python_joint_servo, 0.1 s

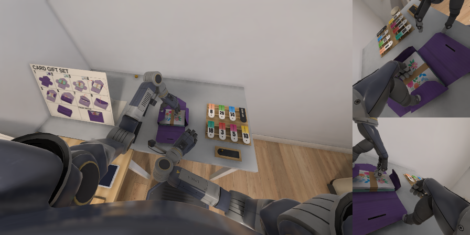R joints -29 6 -47 92 -61 -102 103, 365 13 43, 50 -7 -87, 71 -54 45, 64, tips 11 6 124, 20 85 125, 4 84 126, -12 86 121, -27 87 109. L joints 16 40 -31 70 43 -97 -70, 514 133 42, 0 23 -97, -3 97 23, 61, tips 15 -9 124, 20 -86 125, 4 -84 125, -12 -86 122, -27 -87 109. Torso joints 556. Base. Head 10 57. Camera 100 13 644, 53 9 -84, 17 -98 0
right.servo_j([-0.510, 0.113, -0.816, 1.600, -1.067, -1.787, 1.795])
right.gripper.move(0.064)
right.move_thumb(0.011, 0.006, 0.124)
right.move_index(0.020, 0.085, 0.125)
right.move_middle(0.004, 0.084, 0.126)
right.move_ring(-0.012, 0.086, 0.121)
right.move_little(-0.027, 0.087, 0.109)
left.servo_j([0.281, 0.699, -0.538, 1.219, 0.744, -1.700, -1.227])
left.gripper.move(0.061)
left.move_thumb(0.015, -0.009, 0.124)
left.move_index(0.020, -0.086, 0.125)
left.move_middle(0.004, -0.084, 0.125)
left.move_ring(-0.012, -0.086, 0.122)
left.move_little(-0.027, -0.087, 0.109)
torso.move(0.556)
base.move(0.000, 0.000, 0.000)
head.move(0.175, 0.996)

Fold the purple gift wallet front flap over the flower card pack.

right.servo_j([-0.513, 0.185, -0.782, 1.620, -0.964, -1.854, 1.764])
right.gripper.move(0.045)
right.move_thumb(0.020, 0.016, 0.124)
right.move_index(0.020, 0.084, 0.125)
right.move_little(-0.027, 0.088, 0.110)
left.servo_j([0.280, 0.695, -0.542, 1.211, 0.740, -1.698, -1.231])
left.gripper.move(0.063)
left.move_thumb(0.015, -0.010, 0.124)
left.move_index(0.022, -0.088, 0.126)
left.move_middle(0.004, -0.085, 0.125)
